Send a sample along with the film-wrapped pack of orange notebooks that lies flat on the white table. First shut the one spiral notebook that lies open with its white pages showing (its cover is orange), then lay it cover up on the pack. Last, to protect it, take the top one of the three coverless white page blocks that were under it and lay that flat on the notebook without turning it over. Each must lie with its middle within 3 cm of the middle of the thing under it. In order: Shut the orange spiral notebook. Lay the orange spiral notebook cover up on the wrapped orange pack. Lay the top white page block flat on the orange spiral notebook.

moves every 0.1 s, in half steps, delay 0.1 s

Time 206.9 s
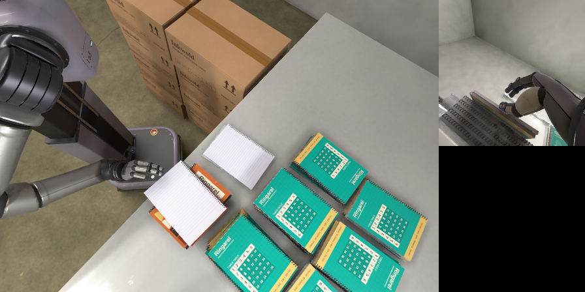C570 R460659287597516481515401497020t513523605i520556606m505556605r492534555e377621261

R498500507
R487494529499498502500t499491500i500508500m500508500
R478486556499494504500t500483500i500516500m500517500
R494474583501488510500t500477500i500523500m500523500
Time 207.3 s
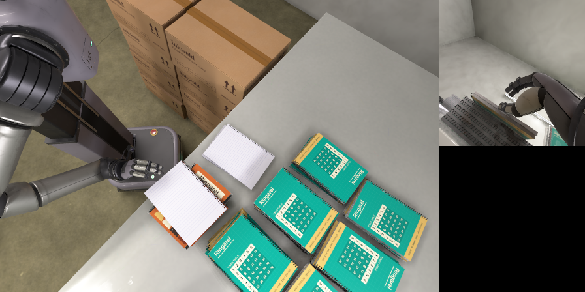C570 R458659291597517482517401497035t513516605i520563606m506563606r492534555e376621261

R523464597500482516500t500474498i500522499m500525499e503500497
R548460603502476520500i500516499m500518499e513506494
R557460600500474523500
R552466587502476520500t500496499i500504499
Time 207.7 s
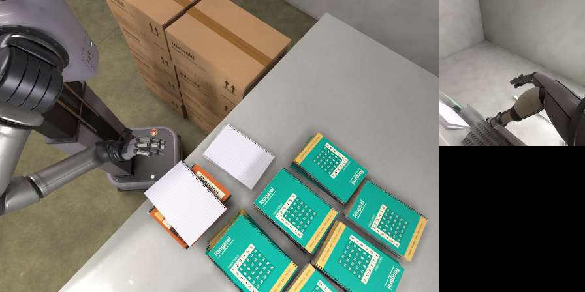C570 R464653308596527493527404499081t513491604i520587605m506588605r492534555e378622261

R540472570500482516500
R525482543501488510500
hold
Ri500503499
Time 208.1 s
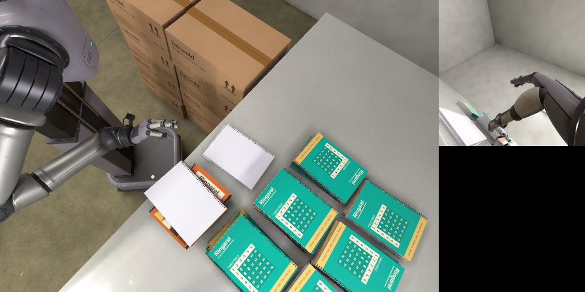C570 R469649317594535501534406501081t513489603i520586605m506589605r492534555e380624261

hold
hold
R501500504
hold
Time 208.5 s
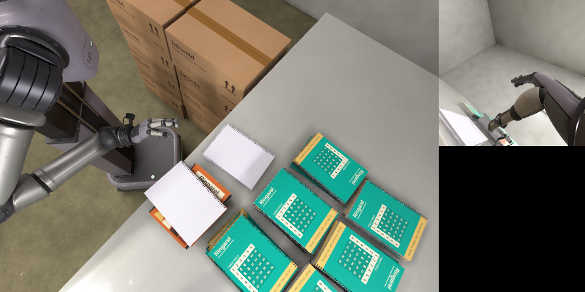C570 R469649317594534502534406501081t513489603i520589604m506589605r492534555e380624261

hold
hold
hold
hold
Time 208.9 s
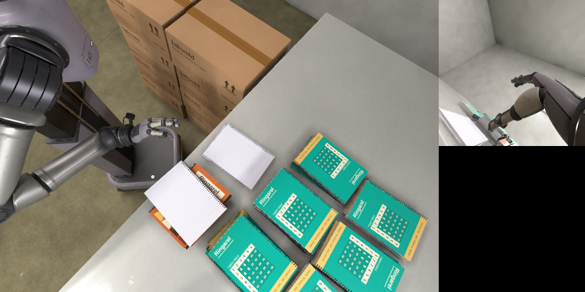C570 R469649317594534502534406501081t513489603i520589604m506589605r492534555e380624261

hold
hold
hold
hold
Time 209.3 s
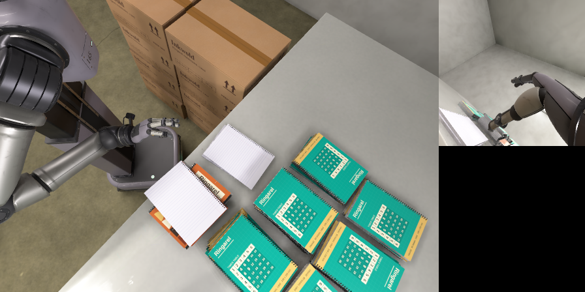C570 R469649317594534502534406501081t513489603i520589604m506589605r492534555e380624261

done
